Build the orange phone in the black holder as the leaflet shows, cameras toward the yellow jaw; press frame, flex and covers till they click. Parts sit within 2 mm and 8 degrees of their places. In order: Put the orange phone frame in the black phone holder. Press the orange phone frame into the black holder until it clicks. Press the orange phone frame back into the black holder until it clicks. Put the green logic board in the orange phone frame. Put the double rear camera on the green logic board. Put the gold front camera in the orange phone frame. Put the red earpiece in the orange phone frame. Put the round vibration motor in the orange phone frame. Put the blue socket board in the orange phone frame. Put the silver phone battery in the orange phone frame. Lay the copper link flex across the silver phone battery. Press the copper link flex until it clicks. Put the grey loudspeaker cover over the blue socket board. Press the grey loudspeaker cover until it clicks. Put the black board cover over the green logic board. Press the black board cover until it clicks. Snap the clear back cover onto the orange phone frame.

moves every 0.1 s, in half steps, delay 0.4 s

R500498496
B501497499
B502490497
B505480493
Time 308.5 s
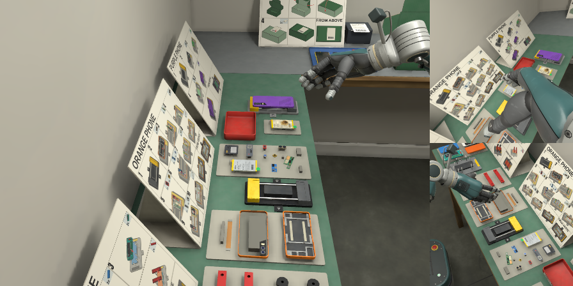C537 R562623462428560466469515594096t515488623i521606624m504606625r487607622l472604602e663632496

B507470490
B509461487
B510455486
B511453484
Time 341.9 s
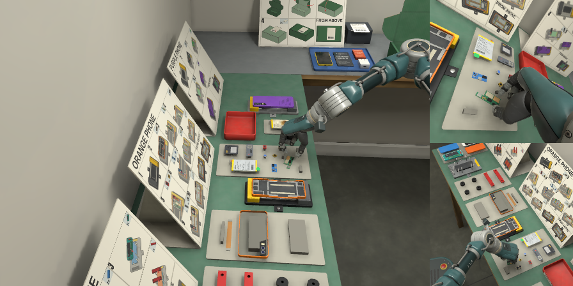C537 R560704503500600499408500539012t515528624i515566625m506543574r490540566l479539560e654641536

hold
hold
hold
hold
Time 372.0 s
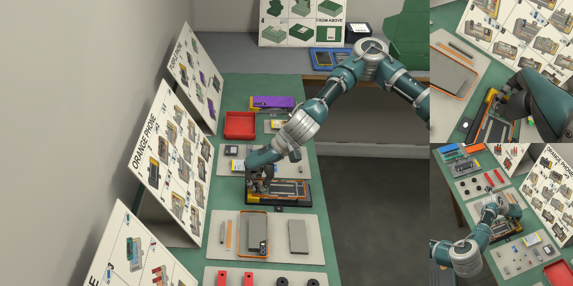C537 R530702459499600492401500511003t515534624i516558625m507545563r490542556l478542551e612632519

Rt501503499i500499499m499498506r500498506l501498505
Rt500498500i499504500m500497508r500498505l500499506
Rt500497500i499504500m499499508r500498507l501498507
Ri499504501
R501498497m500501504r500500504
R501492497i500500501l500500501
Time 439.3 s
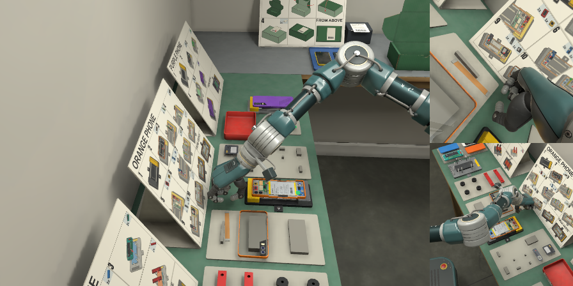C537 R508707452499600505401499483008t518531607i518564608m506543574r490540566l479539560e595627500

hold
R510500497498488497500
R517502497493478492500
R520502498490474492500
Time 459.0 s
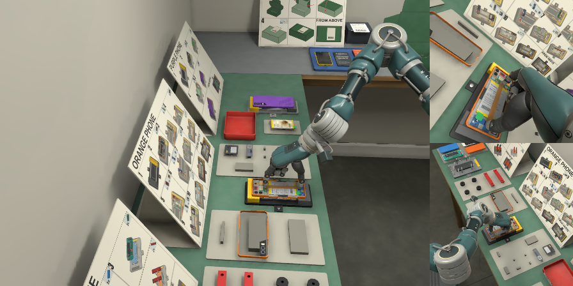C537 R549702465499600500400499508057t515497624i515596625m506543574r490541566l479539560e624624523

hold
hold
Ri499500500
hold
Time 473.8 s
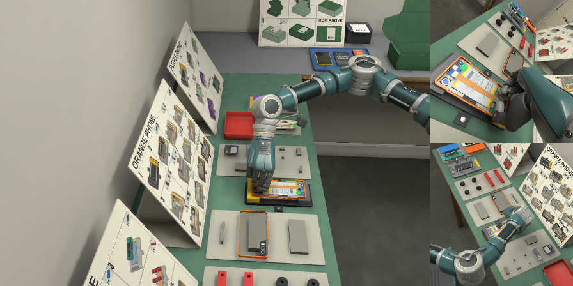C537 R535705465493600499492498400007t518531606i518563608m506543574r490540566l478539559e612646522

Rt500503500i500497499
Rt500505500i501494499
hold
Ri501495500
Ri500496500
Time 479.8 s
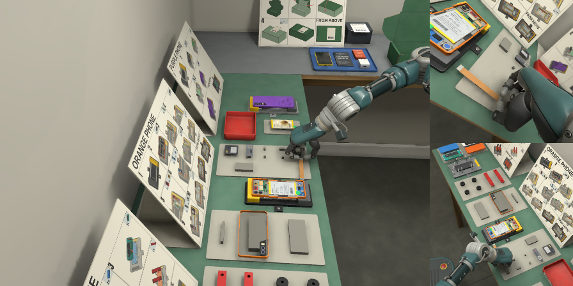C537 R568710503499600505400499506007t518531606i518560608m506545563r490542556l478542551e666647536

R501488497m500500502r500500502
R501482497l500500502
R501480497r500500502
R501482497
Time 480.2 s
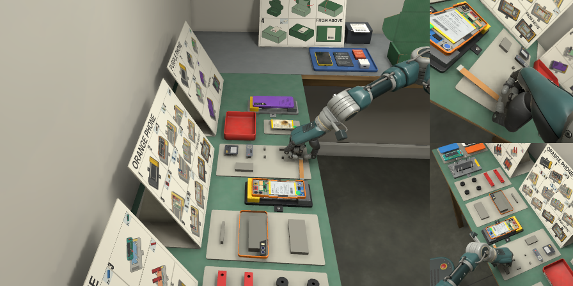C537 R568710503499600505400499506008t517530606i518563608m506543572r490540563l478540557e666647536

Rl501499501
hold
hold
R499500494499486498500t500495500i500506500
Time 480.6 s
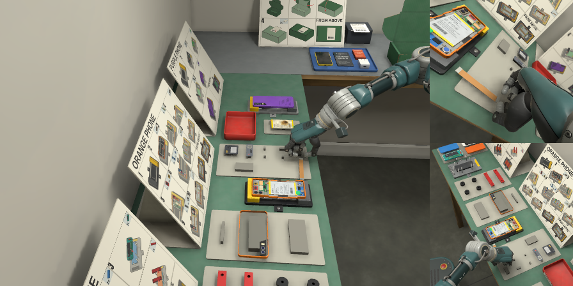C537 R568708502499600505400499506008t517530606i518563608m507543574r490540565l478540559e666647536

R497500490499470498500t499491500i499509500
R492502486499450498500
R490504483498438497500
R488504479498428497500
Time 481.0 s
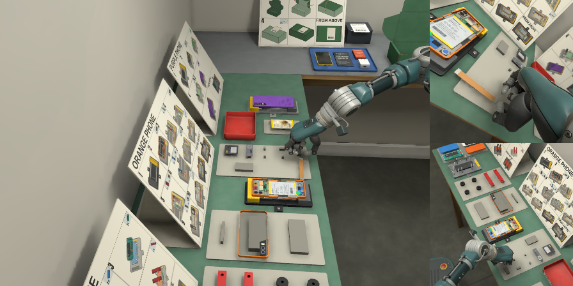C537 R568707503499600505400499506008t517530606i518563608m507543574r490540566l479539560e666647536

R488502479496422498500
R487500478496420498500e456490500
R485500479497420499500e443490499
R484502477497420499500
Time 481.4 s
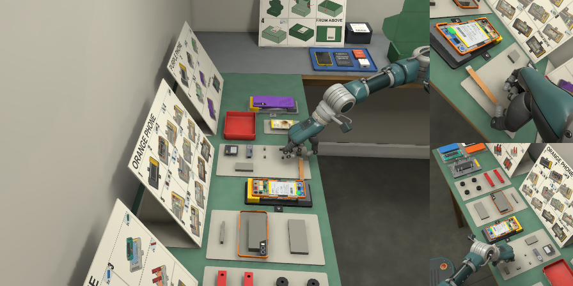C537 R567707500499600504403501476021t516521606i517572608m506543574r490540566l479539560e665647536

R487504478496420500500
R488502479496424500500
R489500481497434499500
R491500484497450499500e445498489
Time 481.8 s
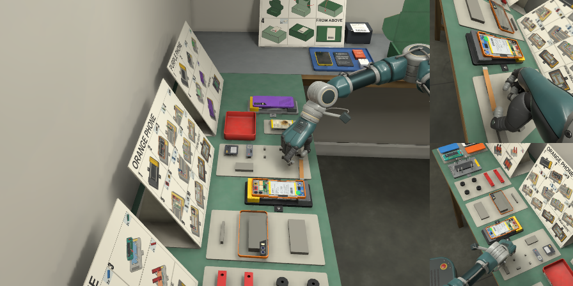C537 R564708497499600503429502430022t516521606i517572608m506543574r490540566l479539560e656645536

R496502489500464500500e460500491
R500510496500482500500e479506496
R502520496e490510499
R505522497500500500500
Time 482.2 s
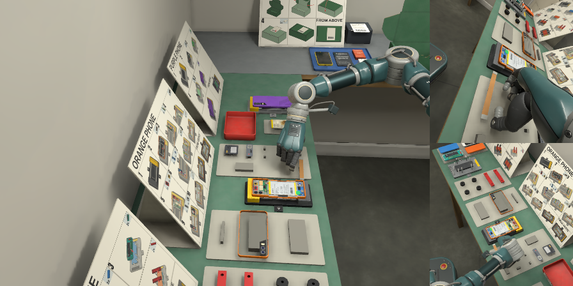C537 R561709493499600500472500404022t516521606i517572608m506543574r490540566l479539560e643646535

R507516496
R508506498
R511502498
R512500497
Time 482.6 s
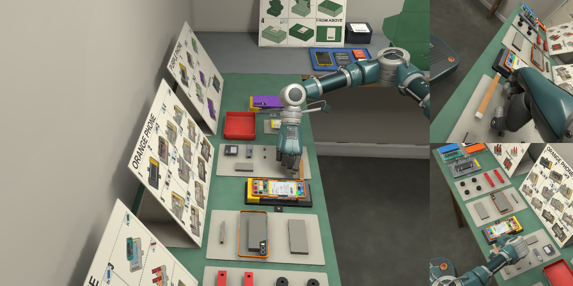C537 R560711492499600499488499401022t516521606i517572608m506543574r490540566l479539560e637646534

R511498496
R507498496
hold
hold
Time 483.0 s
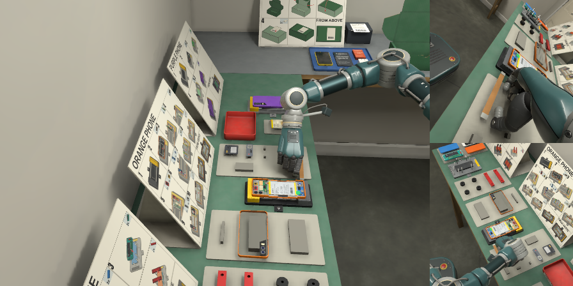C537 R562713492499600500488499401022t516521606i517572608m506543574r490540566l479539560e638647534

R503498498500496500500
R506498499500494500500
R508498498
R508498498
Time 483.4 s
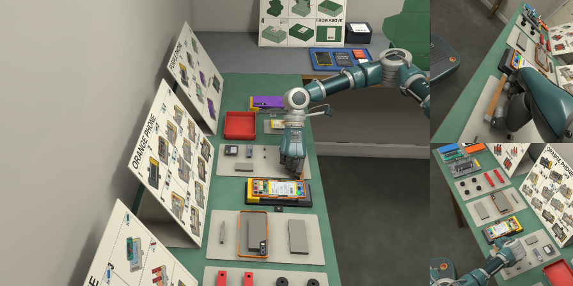C537 R563713491499600500488499401022t516521606i517572608m506543574r490540566l479539560e640647534

hold
hold
R499498498
hold
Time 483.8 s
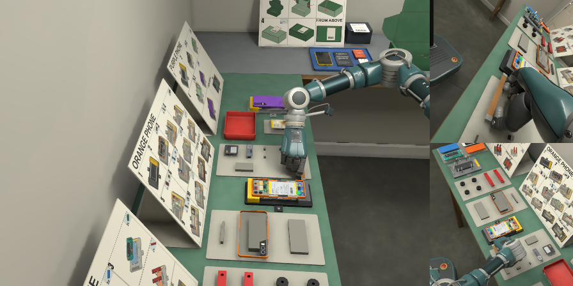C537 R564713491499600499491499400022t516521606i517572608m506543574r490540566l479539560e640648534

hold
hold
R501502497
R502504496
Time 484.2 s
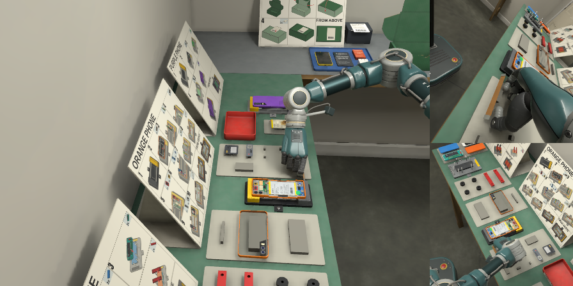C537 R564713492499600499491499400022t516521606i517572608m506543574r490540566l479539560e640648534

R505502497
hold
R508498498
R507496496
R508494498
R508494498
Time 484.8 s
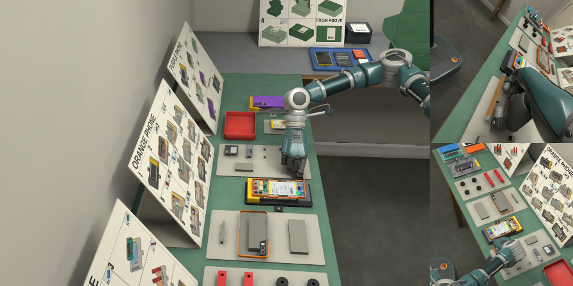C537 R564713491499600499491499400022t516521606i517572608m506543574r490540566l479539560e640648534

R510496497
R510496497
R510498497
R510496497
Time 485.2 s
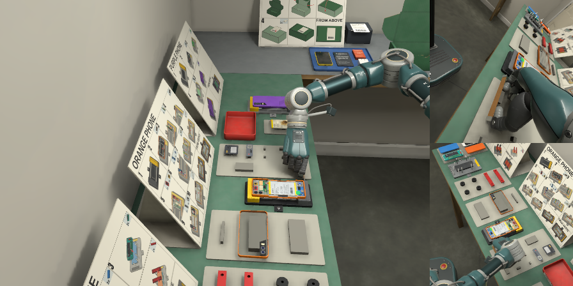C537 R565713491499600499491499400022t516521606i517572608m506543574r490540566l479539560e642648535

R507490496
R503484498
R501488497
R501494497
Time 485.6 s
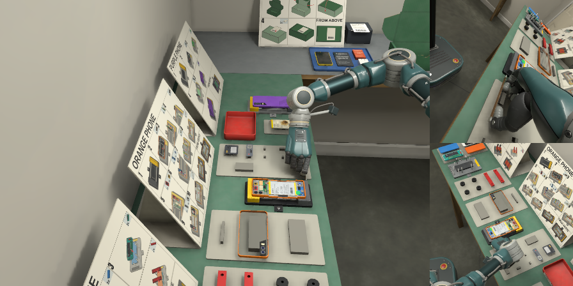C537 R567712491499600500491499400022t516521606i517572608m506543574r490540566l479539560e643648535

hold
hold
R503492501501512502500t501505500i501495500
R504486507503526501500e530490503
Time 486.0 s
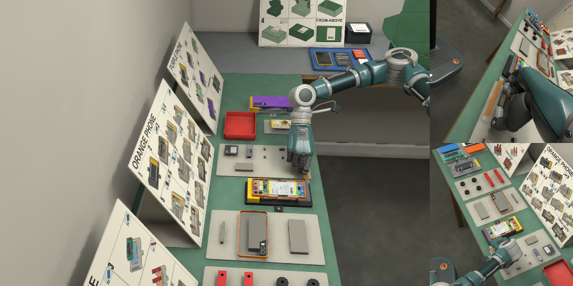C537 R568710491499600500491499400022t516521606i517572608m506543574r490540566l479539560e644647535

R507486512503544501500i501495500
R509494516503556501500t500502500i500495500
R511498519503564501500t500501500
R509500520503568501500t500502500
R508500518503568501500t500503500
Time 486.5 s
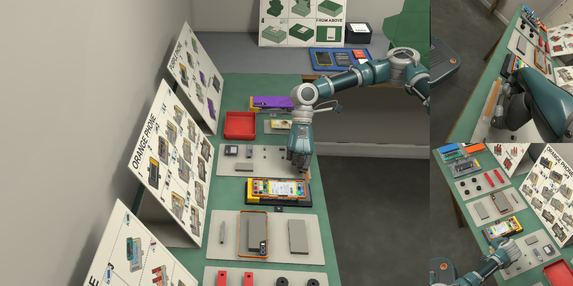C537 R568709492499600500483500401017t517524607i517569608m506543574r490540566l479539560e647646536

R508498518504570502500t500500499i500499500
R508498518502570503500t500502499i500496499m500500499r500500499l500500499e554504496
R509498520502570503500t500501500i500499500m500501500r500501500l500501500
R508496521502570503500t500501500i500498499l500501500
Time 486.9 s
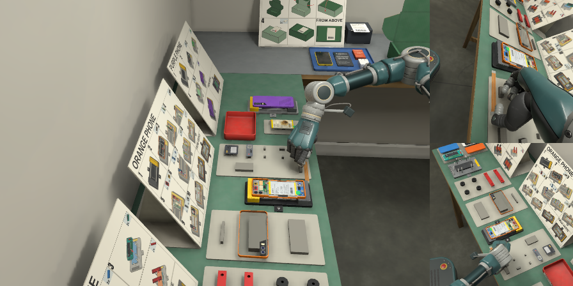C537 R570708496499600502444501417012t517527607i518564608m507543574r490540566l479539560e659647537

R507496519504570502500t501501501i500502500r500500501l500500501
R506494518504566502500
R506494515502558503500t500501500
R507496512502544503500
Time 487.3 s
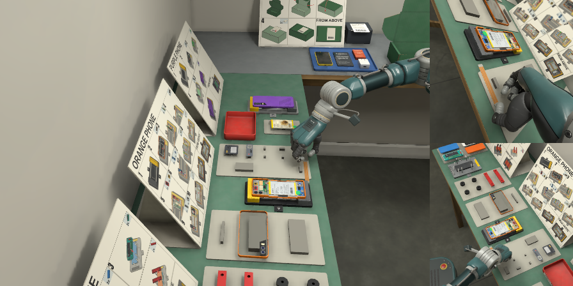C537 R571708500499600503412500452008t517529606i518562608m507543573r490540565l479539559e669648536

R505498509501532502500
hold
R500498500502506499500
R501498497
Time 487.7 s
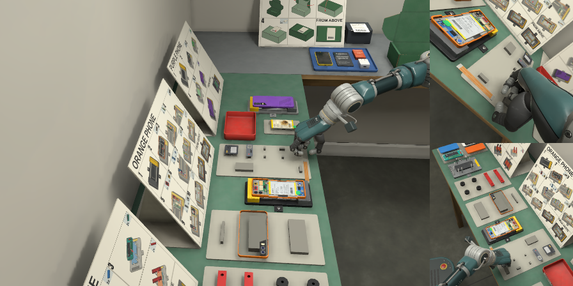C537 R572707504499600505400499495009t518530607i518564608m507544574r490540566l478539560e673650536

hold
hold
R497512483
R494526471501502502500
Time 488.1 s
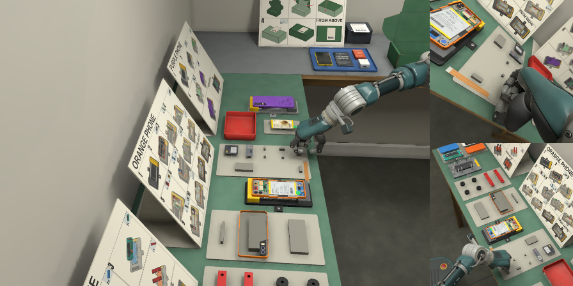C537 R573707506499600505400499509008t517530606i518564608m507544574r490540567l478539560e673650536

R494532474
R498528489
R502516499
R503506498
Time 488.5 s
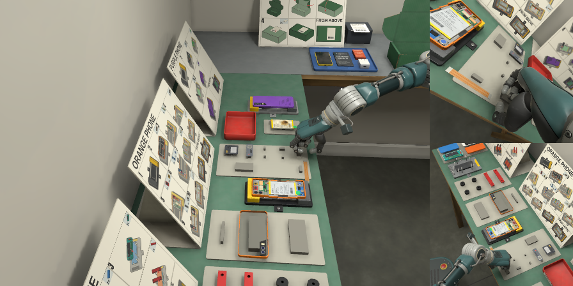C537 R573707505499600506400499509008t517530606i518564608m507544574r490540567l478539560e672650536

hold
hold
hold
Rt500505500i500495500
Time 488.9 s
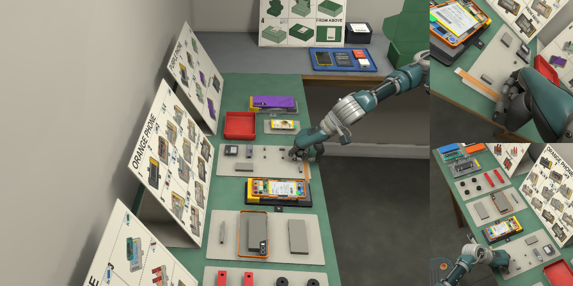C537 R572713502499600506401498510008t517530606i518564607m507544574r490540567l478539560e669650536

hold
hold
Ri500495500
hold
Rt500501500i500495500
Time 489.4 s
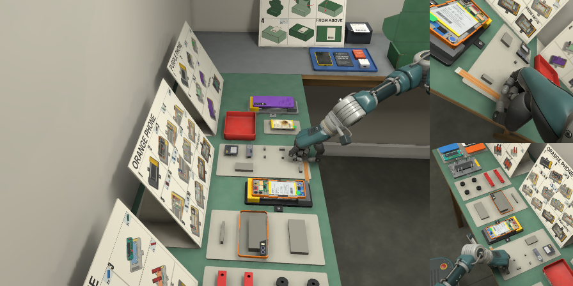C537 R572713502499600506401498510006t517532606i518562608m507544574r490540567l478539560e669650536

Rt500499499i500499499r500500499l500500499
Rt501503497i501497497m500500498r500500497l501500498
Rt501506496i501494496m500500497l501500497
Rm500500497r500500497
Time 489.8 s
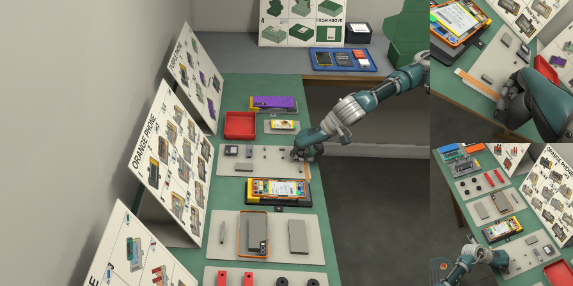C537 R572713502499600506401498510001t517535607i518558608m507544574r490540567l478539560e669650536

R501492497t501508497i501493498m500500497r500500497l501500497
R501480497i501493497m500500497r500500497
R495460491500494500500m500500497r500500497l501500498
R485444483500482500500t501508496i502492496m500500497r500500497l500500498e495480499
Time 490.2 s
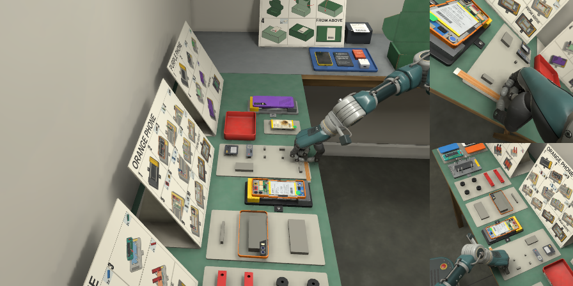C537 R572713502499600506401498510001t518534606i519557607m507544572r490540564l479539558e669650536

R472448472499466498500
R459470459498452497500m500500497r500501497l500500498
R452492450496442498500
R447498445497436499500m500500497l500501498
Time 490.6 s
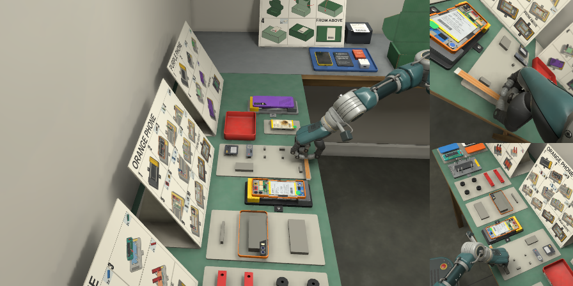C537 R571708501499600506400498508001t518534606i518557608m507544568r490540561l479539555e669649536

R446498444497432499500
R445498442497430499500i500493496m500501498r500501499
R446500444497430499500
R446500444497432499500r500501499l500501499
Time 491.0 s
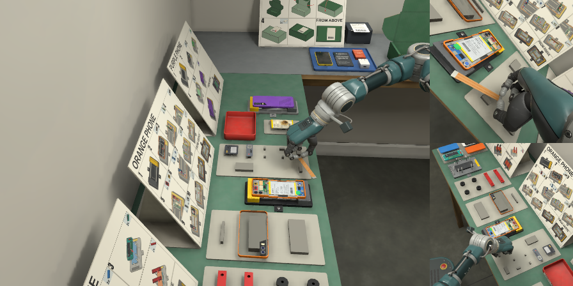C537 R563703493499600504404500474001t518534606i520557608m507544565r490540558l479539553e661644536

R445500442498432501500e402508476
R445500442497432502500e401514470
R447498445497434502500r499502499l500501500e403522465
R452498450498438501500e407526460
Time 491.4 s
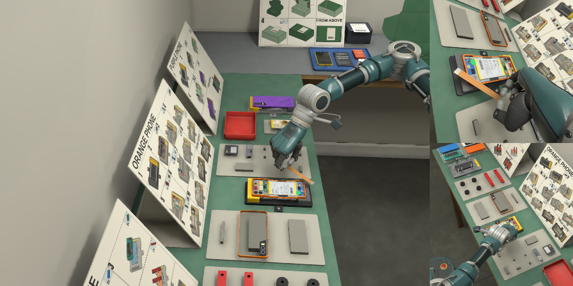C537 R552703482498600502426500432002t518534607i518557608m507545563r490541557l479540552e644642535

R461504458498448501500e421522461
R472514468498462501500e441520467
R484516481499478503500
R494510490
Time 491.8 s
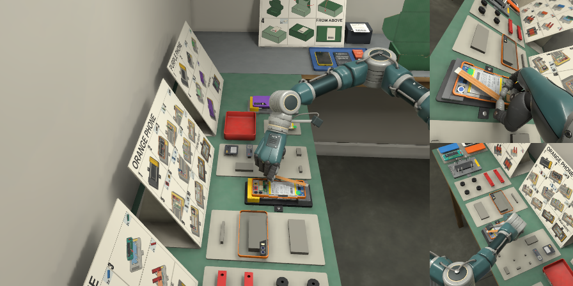C537 R541703471497600500464499407002t518534607i518557608m507545563r490542556l478542551e624644529

hold
hold
hold
R501504497501492497500
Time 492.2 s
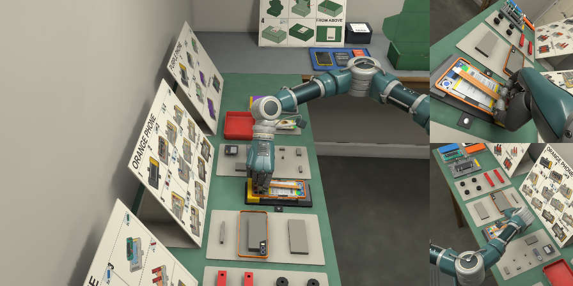C537 R535705466496600498487498401002t518534607i518557608m507545563r490543556l478542551e612648522

R499506498498486497500
R501506497
R502502499500496500500
hold
R501498497
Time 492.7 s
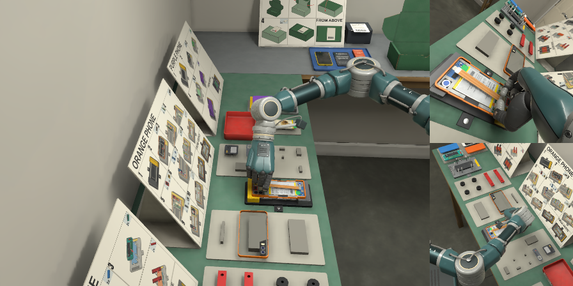C537 R535706466496600498488498401002t518534607i518557608m507545563r490543556l478542551e611648521

hold
Rt500504498i501496498
Rt500501500i500499500
Rt500499500i500501500
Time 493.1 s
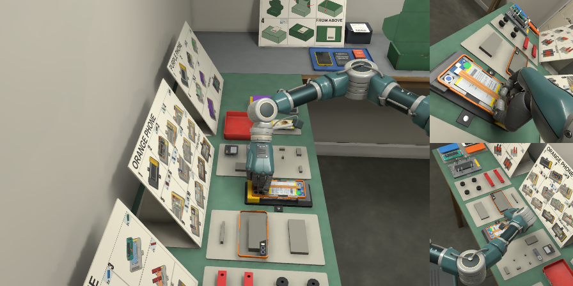C537 R535707466497600498493497400002t518534607i518557608m507545563r490543556l478542551e610649521

Rt500498500i500502500
Rt500497501i500503500
Rt500498500i499504500m500499504r500499502l500499501
Rm500498507r500498506l501498505
